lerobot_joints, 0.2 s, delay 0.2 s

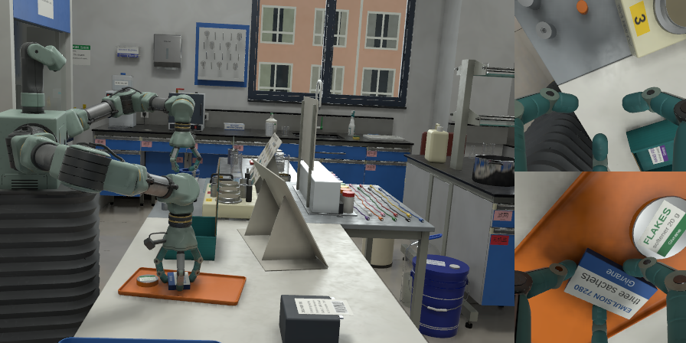R joints 98 68 -114 110 -118 87 109, 425 -392 868, 0 0 -100, 5 100 0, 58, tips 0 -37 145, 33 18 145, -33 18 146. L joints 114 47 -107 99 -108 106 11, 500 270 1038, 0 0 -100, 100 -8 0, 52, tips 0 34 135, 29 -17 135, -29 -17 135. Torso joints 355. Base. Camera 278 -1675 1389, 25 95 -17, 97 -25 5
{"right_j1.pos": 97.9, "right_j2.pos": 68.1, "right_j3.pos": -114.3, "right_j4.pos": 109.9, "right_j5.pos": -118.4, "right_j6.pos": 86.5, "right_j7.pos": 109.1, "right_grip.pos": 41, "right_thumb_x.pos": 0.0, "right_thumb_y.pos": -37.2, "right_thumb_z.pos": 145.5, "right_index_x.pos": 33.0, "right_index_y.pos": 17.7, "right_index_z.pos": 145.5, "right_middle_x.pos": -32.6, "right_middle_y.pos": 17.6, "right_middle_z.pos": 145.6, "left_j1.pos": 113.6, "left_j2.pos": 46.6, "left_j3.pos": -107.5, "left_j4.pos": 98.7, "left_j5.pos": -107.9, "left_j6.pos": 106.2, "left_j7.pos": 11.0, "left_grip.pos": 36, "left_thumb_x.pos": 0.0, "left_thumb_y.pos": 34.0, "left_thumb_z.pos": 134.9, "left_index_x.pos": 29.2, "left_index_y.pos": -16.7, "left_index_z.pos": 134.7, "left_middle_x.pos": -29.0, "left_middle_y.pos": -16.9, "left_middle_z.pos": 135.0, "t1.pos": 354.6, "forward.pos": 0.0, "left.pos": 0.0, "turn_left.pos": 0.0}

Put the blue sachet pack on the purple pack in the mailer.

{"right_j1.pos": 103.2, "right_j2.pos": 63.3, "right_j3.pos": -110.9, "right_j4.pos": 111.8, "right_j5.pos": -116.5, "right_j6.pos": 94.8, "right_j7.pos": 112.0, "right_grip.pos": 31, "right_thumb_x.pos": 0.0, "right_thumb_y.pos": -28.4, "right_thumb_z.pos": 143.4, "right_index_x.pos": 18.1, "right_index_y.pos": 11.5, "right_index_z.pos": 141.5, "right_middle_x.pos": -17.6, "right_middle_y.pos": 10.5, "right_middle_z.pos": 141.6, "left_j1.pos": 113.6, "left_j2.pos": 46.6, "left_j3.pos": -107.5, "left_j4.pos": 98.6, "left_j5.pos": -107.9, "left_j6.pos": 106.1, "left_j7.pos": 10.9, "left_grip.pos": 36, "left_thumb_x.pos": 0.0, "left_thumb_y.pos": 34.1, "left_thumb_z.pos": 134.8, "left_index_x.pos": 29.2, "left_index_y.pos": -16.6, "left_index_z.pos": 134.5, "left_middle_x.pos": -28.7, "left_middle_y.pos": -16.3, "left_middle_z.pos": 134.8, "t1.pos": 354.6, "forward.pos": 0.0, "left.pos": -0.1, "turn_left.pos": 0.0}
